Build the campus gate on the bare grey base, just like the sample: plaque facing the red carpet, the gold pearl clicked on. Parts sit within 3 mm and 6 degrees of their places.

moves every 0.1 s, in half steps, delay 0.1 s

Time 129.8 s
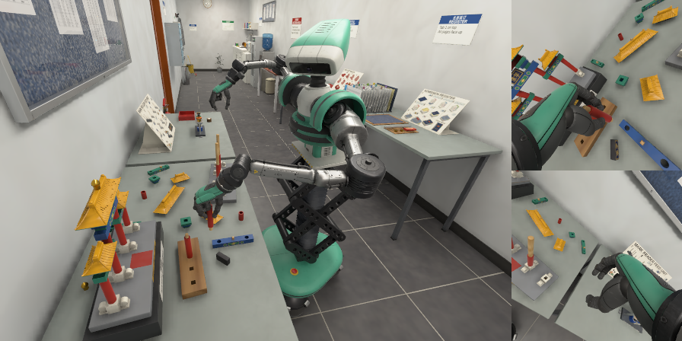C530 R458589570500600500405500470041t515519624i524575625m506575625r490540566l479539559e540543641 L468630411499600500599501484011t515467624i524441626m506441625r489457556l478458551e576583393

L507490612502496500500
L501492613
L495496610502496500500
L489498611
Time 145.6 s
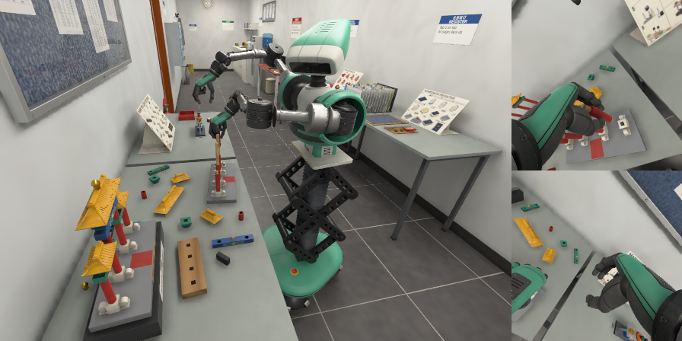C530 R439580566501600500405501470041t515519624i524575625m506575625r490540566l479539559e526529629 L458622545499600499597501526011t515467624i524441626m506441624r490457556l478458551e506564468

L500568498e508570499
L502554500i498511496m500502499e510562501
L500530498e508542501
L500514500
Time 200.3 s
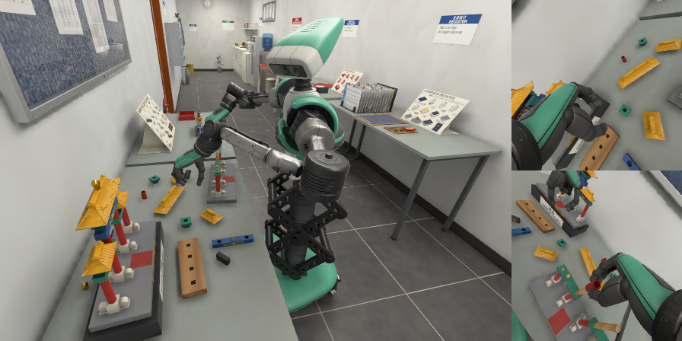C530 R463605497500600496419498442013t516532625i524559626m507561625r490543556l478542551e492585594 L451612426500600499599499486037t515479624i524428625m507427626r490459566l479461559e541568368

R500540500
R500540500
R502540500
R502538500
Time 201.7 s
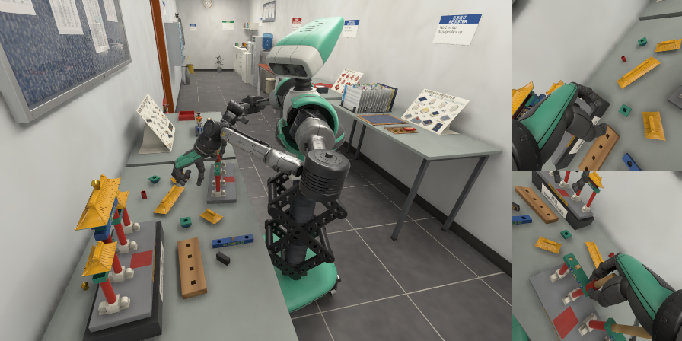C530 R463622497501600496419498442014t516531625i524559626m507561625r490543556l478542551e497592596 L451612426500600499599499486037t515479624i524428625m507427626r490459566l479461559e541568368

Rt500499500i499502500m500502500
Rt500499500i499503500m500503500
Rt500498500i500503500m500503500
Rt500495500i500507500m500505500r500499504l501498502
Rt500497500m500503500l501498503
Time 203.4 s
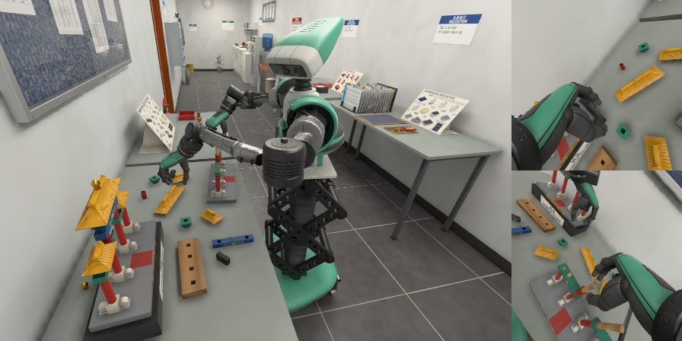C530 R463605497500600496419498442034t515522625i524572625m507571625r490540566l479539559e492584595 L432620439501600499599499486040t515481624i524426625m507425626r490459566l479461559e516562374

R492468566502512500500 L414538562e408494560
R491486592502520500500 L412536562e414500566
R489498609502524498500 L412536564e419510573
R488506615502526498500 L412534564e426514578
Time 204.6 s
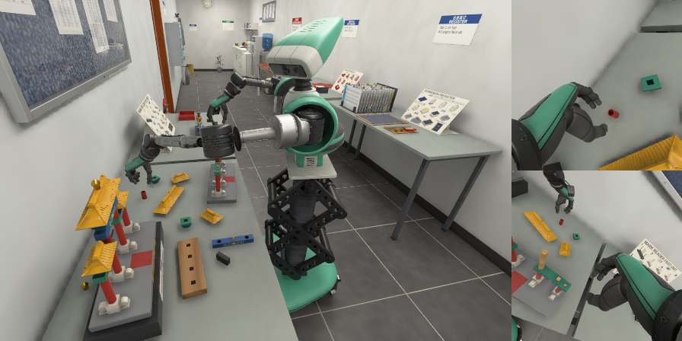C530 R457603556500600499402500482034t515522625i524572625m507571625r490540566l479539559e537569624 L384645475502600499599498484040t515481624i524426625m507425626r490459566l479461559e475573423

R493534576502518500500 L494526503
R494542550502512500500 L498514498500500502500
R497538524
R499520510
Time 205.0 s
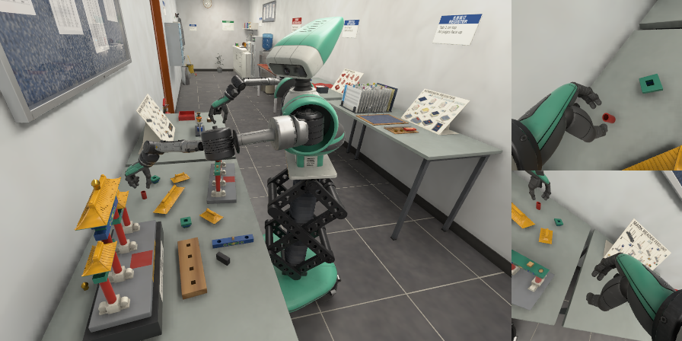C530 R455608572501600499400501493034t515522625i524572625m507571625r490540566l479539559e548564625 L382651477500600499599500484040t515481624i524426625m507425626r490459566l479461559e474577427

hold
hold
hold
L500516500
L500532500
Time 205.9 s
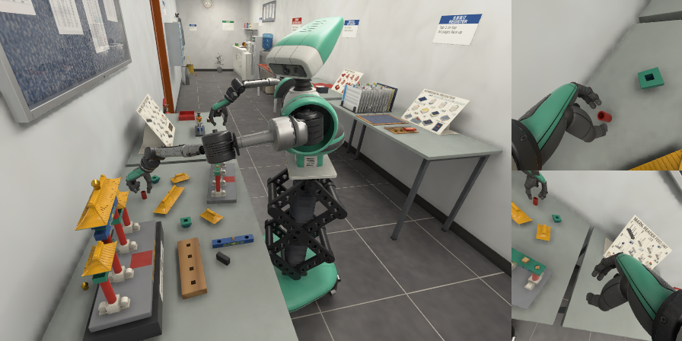C530 R455612574501600500400501495034t515522625i524572625m507571625r490540566l479539559e549563625 L382658476500600499599500484039t515480624i524426625m507426625r490459566l479461559e474581430

L500508498t501500500i500501500m499500500r499500500l500500501
Lt500497500i500503500m500502500l500499500
Lt500502501i500501500m500500501r500500501l500500501
Lt500497500i500502500m500501500
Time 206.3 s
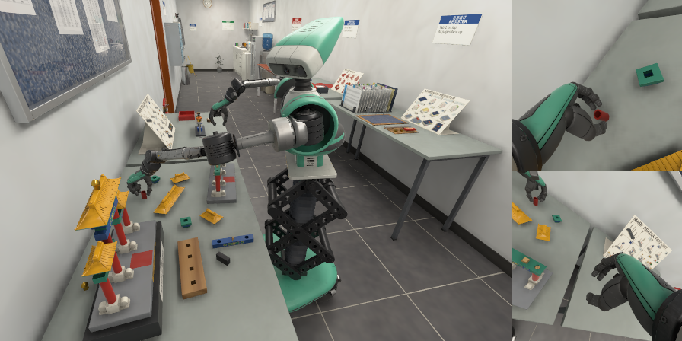C530 R455612574501600500400501495034t515522625i524572625m507571625r490540566l479539559e549563625 L382660476500600499599500484031t515476624i524430625m506429625r490460566l479460559e475583431

Lt500499500i500502500m500501500
Lt500493500i500507500m500507500
Lt499489500i500512500m500511500
Lm500512500
Lt500497499i499502499m500502499
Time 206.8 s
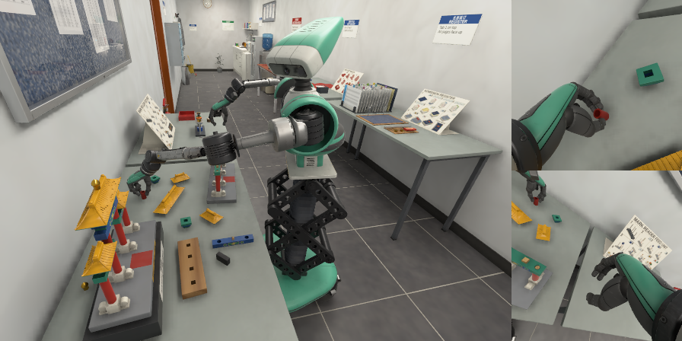C530 R455612574501600500400501495034t515522625i524572625m507571625r490540566l479539559e549563625 L382660476500600499599500484015t515468625i524439626m506438625r490460566l479461560e475583431

Lt501493497i499501498m500500498r500500498l500500498
Lt502488496i499503498m500502498r500500497l501500497
Lt501490497r500500497
Li499506499m500504499r500500497l501499497
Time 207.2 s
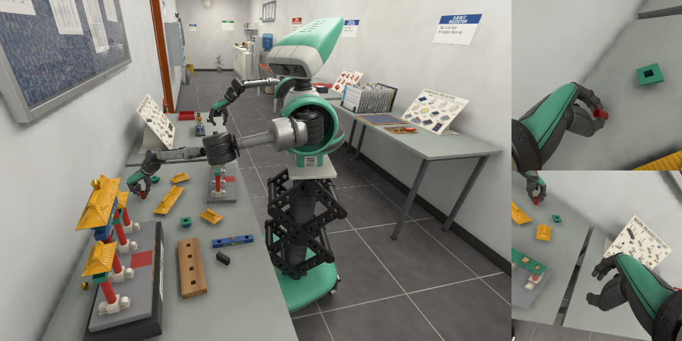C530 R455612574501600500400501495034t515522625i524572625m507571625r490540566l479539559e549563625 L382660476500600499599500484014t515466624i524438625m506437625r490460564l479461557e475583431

Lm499505498r500500497
Lr500500497l500500498
Lr500500497l500500498
hold
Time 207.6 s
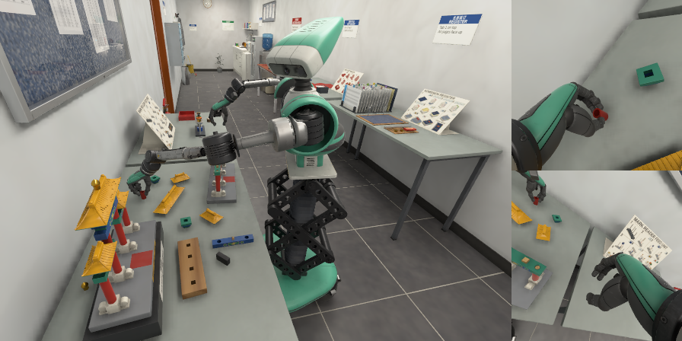C530 R455612574501600500400501495034t515522625i524572625m507571625r490540566l479539559e549563625 L382660476500600499599500484013t515466624i524438625m506438625r490460560l479460554e475583431

Lr500499497l500499498
L500500502
hold
Lr499499499l500499499
hold
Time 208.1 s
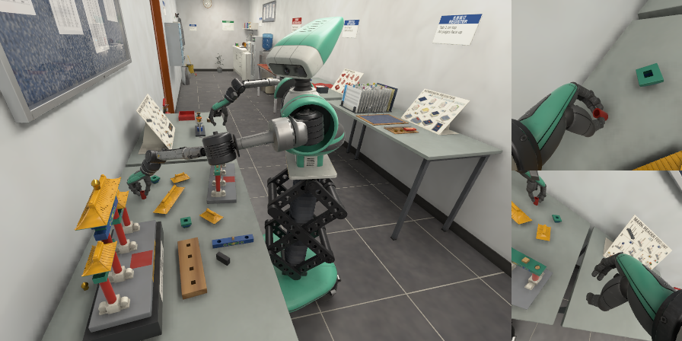C530 R455612574501600500400501495034t515522625i524572625m507571625r490540566l479539559e549563625 L382660477500600499599500484013t515467624i524438625m506438625r490459557l479459552e475583431

hold
L506472503r500498499
L513444508e498458470
L532424520502504500500e499444454
L553424530502506500500e506444448
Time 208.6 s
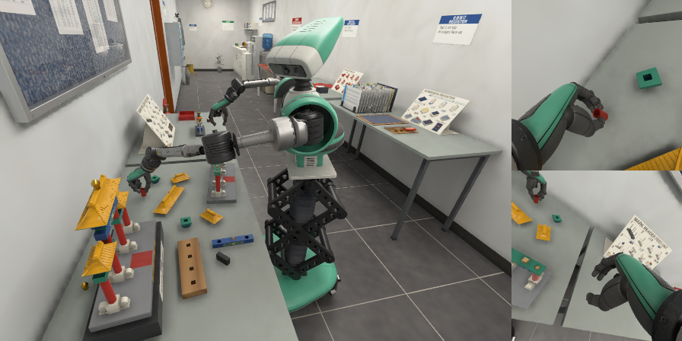C530 R455612574501600500400501495034t515522625i524572625m507571625r490540566l479539559e549563625 L383655477500600499599500484013t515467624i524438625m506438625r490457556l478458551e474579428

L570426540500508500500e510448451
L577428547500508500500e511452459
L583434550500510498500e510458467
L583436550500510498500e509460475
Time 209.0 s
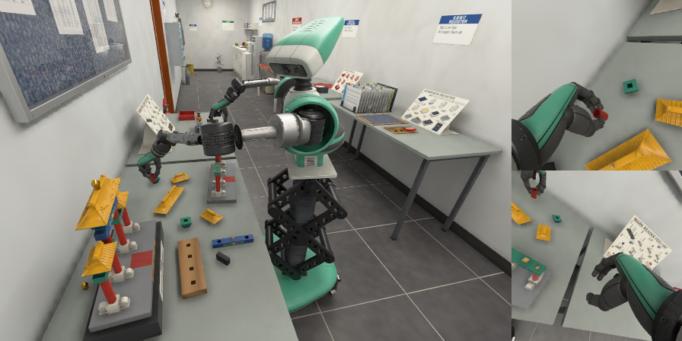C530 R455612574501600500400501495034t515522625i524572625m507571625r490540566l479539559e549563625 L395640484499600500598501479013t515467624i524438625m506438625r490457556l478458551e476568418

L583436550500510498500
L583436550502508498500
L582436552502508500500
L583436550500508500500
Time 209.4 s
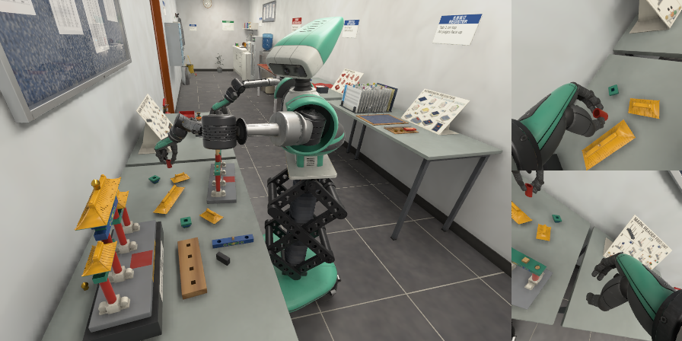C530 R455612574501600500400501495034t515522625i524572625m507571625r490540566l479539559e549563625 L412627494498600501596502473013t515467624i524438625m506438625r490457556l478458551e478561413

L583436550500510498500e504462504
L582436552500510498500e503460508
L582436552500510498500e503460512
L582436552500508500500
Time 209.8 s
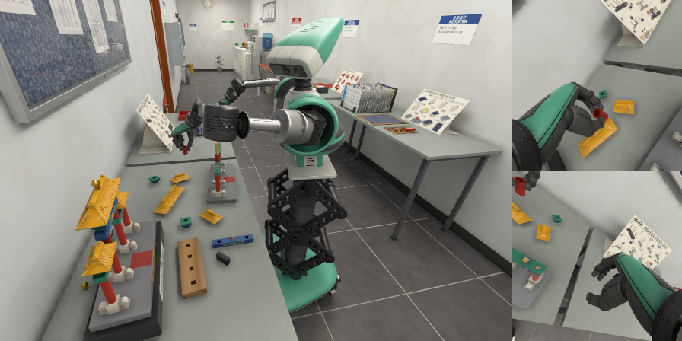C530 R455612574501600500400501495034t515522625i524572625m507571625r490540566l479539559e549563625 L429615504498600501595502468013t515467624i524438625m506438625r490457556l478458551e479554413

L583436550500508500500
L583438550500508500500
L577442547500508498500
L573450545500508498500e501466528
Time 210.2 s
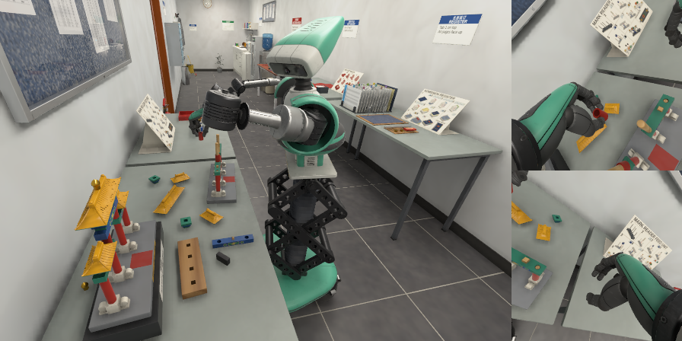C530 R455612574501600500400501495034t515522625i524572625m507571625r490540566l479539559e549563625 L446602513497600501593503463013t515467624i524438625m506438625r490457556l478458551e479547417

L564470540500508500500t500492498i499506498m501504499e500472532
L553490532e497486528
L534512520e494502519
L515522510e495504507
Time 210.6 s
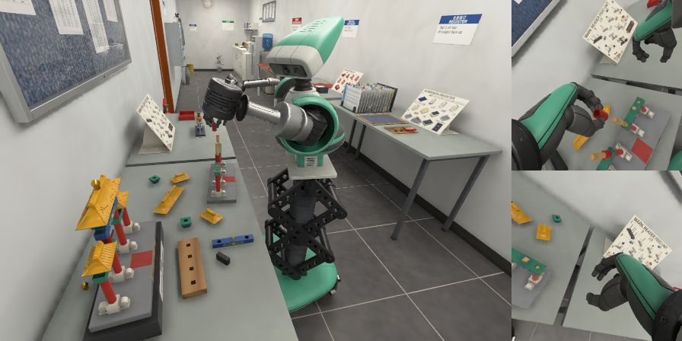C530 R455612574501600500400501495034t515522625i524572625m507571625r490540566l479539559e549563625 L458595521497600502591503458014t515467624i524439625m506438625r490457556l478458551e479542424

L504518502
L500506500
hold
hold
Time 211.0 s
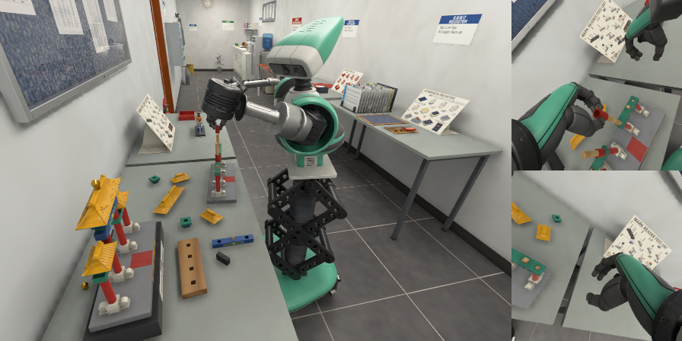C530 R455612574501600500400501495034t515522625i524572625m507571625r490540566l479539559e549563625 L461598523498600502591503458014t514467624i524439625m507438625r490457556l478458551e478542425

L500500500
L498504500500502498500
L498510500498502496500
L498512500
L500512500
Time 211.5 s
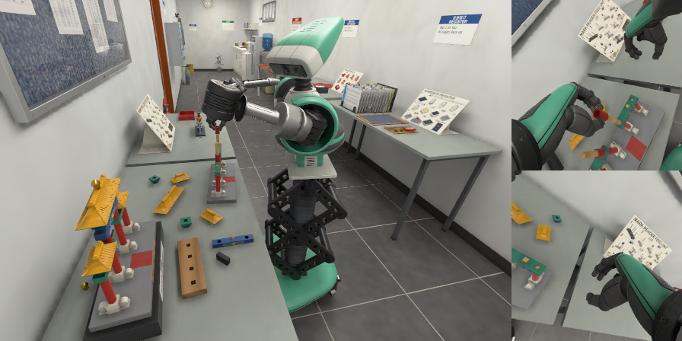C530 R455612574501600500400501495034t515522625i524572625m507571625r490540566l479539559e549563625 L461600523499600501590501457014t514467624i524439625m507438625r490457556l478458551e478543425

L500510500
L502510500
L500508500
hold
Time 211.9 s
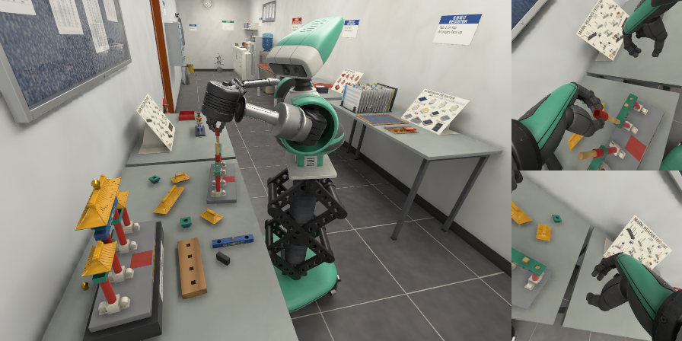C530 R455612574501600500400501495034t515522625i524572625m507571625r490540566l479539559e549563625 L461602523499600501590501457014t514467624i524439625m507438625r490457556l478458551e478544425

hold
L502502500
L502516500t502491497
L502530498498498502500
L500538498
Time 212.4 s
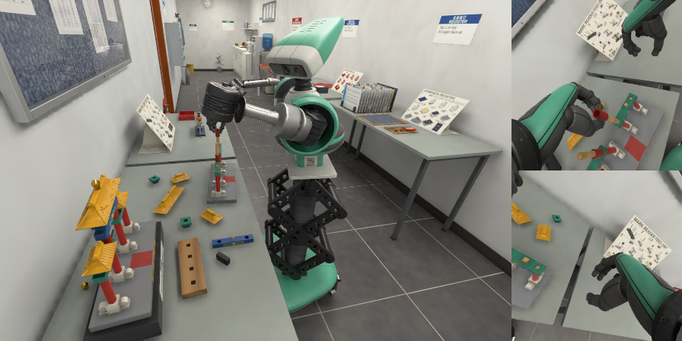C530 R455612574501600500400501495034t515522625i524572625m507571625r490540566l479539559e549563625 L461603523499600501590501457014t514467624i524439625m507438625r490457556l478458551e477545426

L500540500
L500542500e496512504
L500540500
L500540498
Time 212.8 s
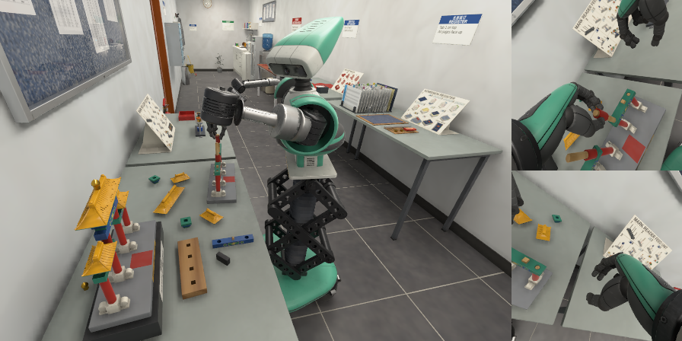C530 R455612574501600500400501495034t515522625i524572625m507571625r490540566l479539559e549563625 L461611523499600500591501458014t515467624i524439625m507438625r490457556l478458551e476548427

L502538500
L502534500
L500530500
L500522500
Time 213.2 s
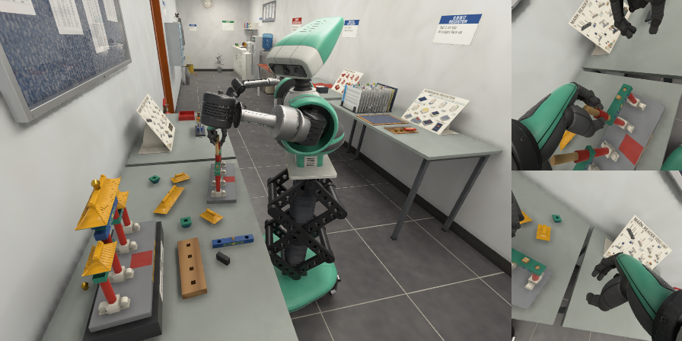C530 R455612574501600500400501495034t515522625i524572625m507571625r490540566l479539559e549563625 L461619523499600500591501458014t515467624i524439625m507438625r490457556l478458551e475551428

L500514500
hold
hold
hold
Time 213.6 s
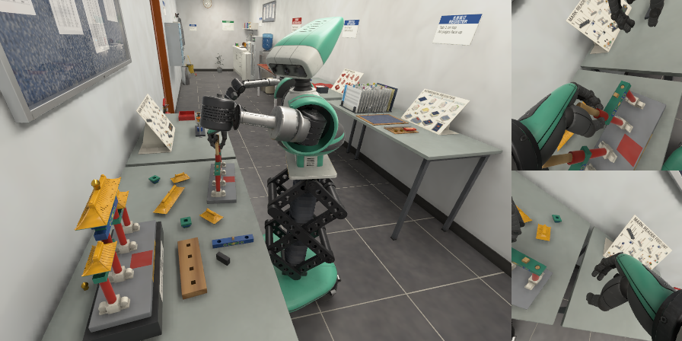C530 R455612574501600500400501495034t515522625i524572625m507571625r490540566l479539559e549563625 L461623523499600500591501458014t515467624i524439625m507438625r490457556l478458551e475553428

Lt501496499i500502499m500502499
Lt499500500i500501500m500501500
Lt500501500i500499500m500499500
Lt500501500i500498500m500498500
Lt500502500i500497500m500497500
Lt500503500i500497500m500497500
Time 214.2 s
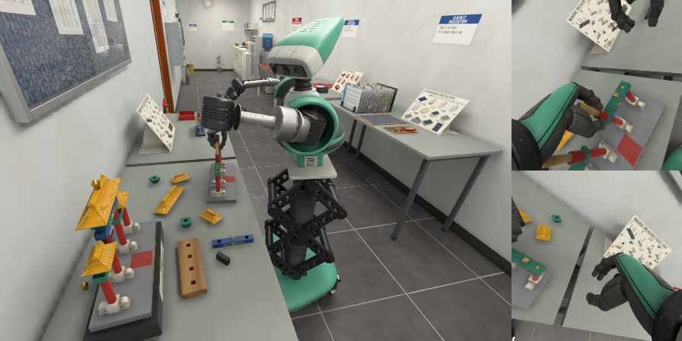C530 R455612574501600500400501495034t515522625i524572625m507571625r490540566l479539559e549563625 L461623523499600500591501458017t515469624i524437625m507437625r490457556l478458551e475553428

Li500497500m500497500r500501501l500501501
Lt500502500r500501502l500502504
Lt500502500i500498500r500502506l500501503
Lr500501504l501501505
L500486500t500505500i500495500m500495500r500503504l501501504
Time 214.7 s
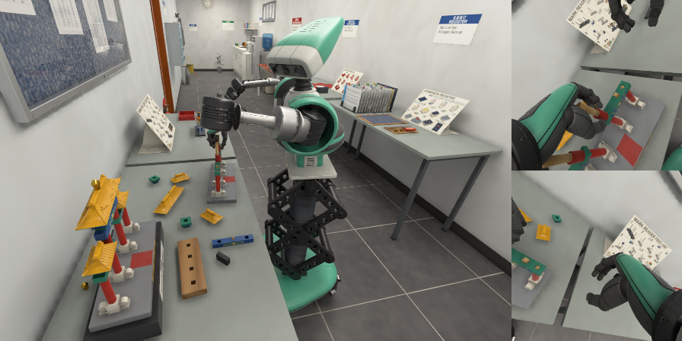C530 R455612574501600500400501495034t515522625i524572625m507571625r490540566l479539559e549563625 L461623523499600500591501458024t515472624i524433625m507433625r490458559l478460554e475553428

L500462500r500502504l501501504
L500442500e509466493
L500432498
L500428500t501497500i500501500m499501500r500499502
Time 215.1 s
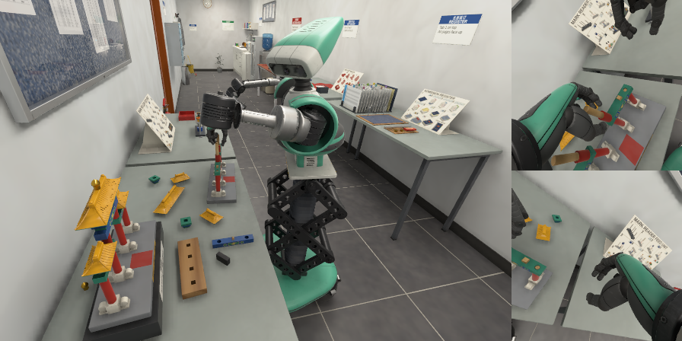C530 R455612574501600500400501495034t515522625i524572625m507571625r490540566l479539559e549563625 L461616522499600500591501458033t514477624i524429625m507429625r490461564l479461559e475550427

L500428500t501493499i499503499m499503499r500499500l500500499
L493430495500502500500t501499500i499500500m500501500r500499501l500500501
L481438490500506500500t500497500i500502500m500502500r500499500l500500499
L468460482500508498500t500502501i501498501m500499501r500500501l500500501
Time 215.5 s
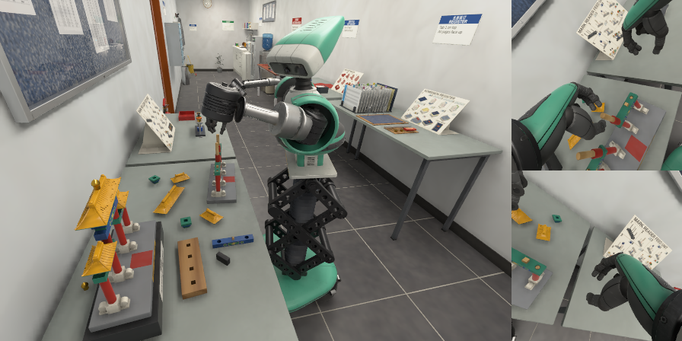C530 R455612574501600500400501495034t515522625i524572625m507571625r490540566l479539559e549563625 L460602522498600500591502458027t515473623i523430625m506430624r490460565l479461559e477544425

L452488478500512498500t500497500i500501500m500502500r500500499l500500499e508504467
L438522477500516500500t500503500i500500501m500499500r500500501l500500501
L426548479500520500500t500503500
L421568483500522500500m500499500r500500501
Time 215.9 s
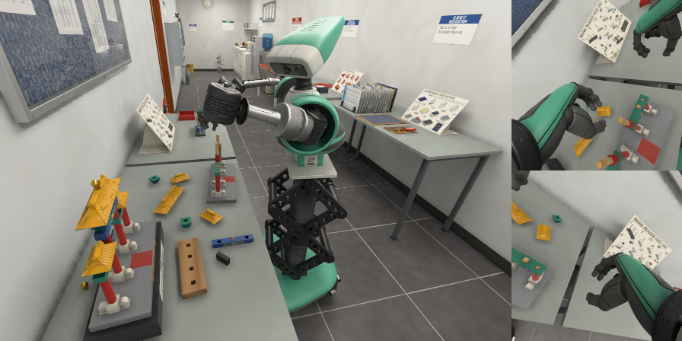C530 R455612574501600500400501495034t515522625i524572625m507571625r490540566l479539559e549563625 L451599519499600500587501450027t515473624i523430625m506431625r490460565l478461559e479545420

L423580487500522500500i500500499
L427584489500524500500e490550501
L427584491500524500500e489548509
L427584491500524500500e491546511
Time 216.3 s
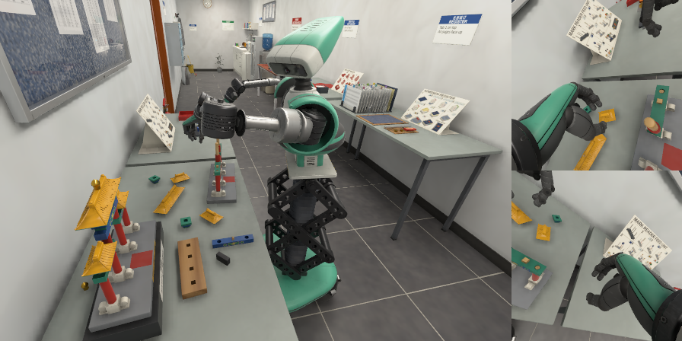C530 R455612574501600500400501495034t515522625i524572625m507571625r490540566l479539559e549563625 L436614516500600500578500437031t515476624i524430625m506430625r490460566l478461560e477555418

L427584491502522500500
L432584492502522502500
L440584493500522502500
L452576496500518502500
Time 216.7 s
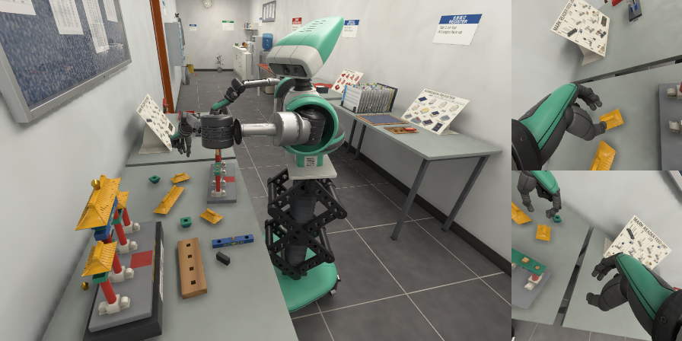C530 R455612574501600500400501495034t515522625i524572625m507571625r490540566l479539559e549563625 L421631514501600500566499425031t515476624i524430625m506430625r490460566l478461560e475566421

L464568498502514500500
L478556499502510500500
L490544499
L496528500
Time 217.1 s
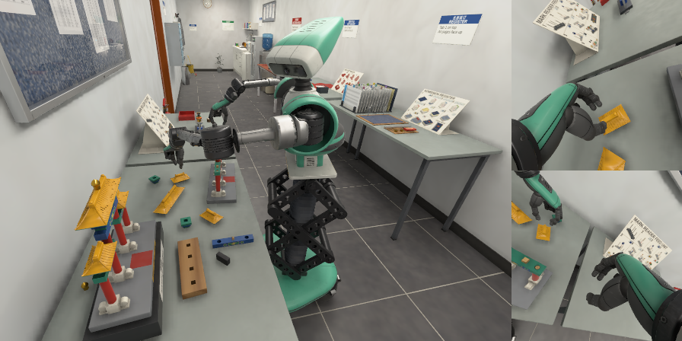C530 R455612574501600500400501495034t515522625i524572625m507571625r490540566l479539559e549563625 L413645514501600500558499418031t515476624i524430625m506430625r490460566l478461560e474576427

hold
hold
hold
L500514502e499498506
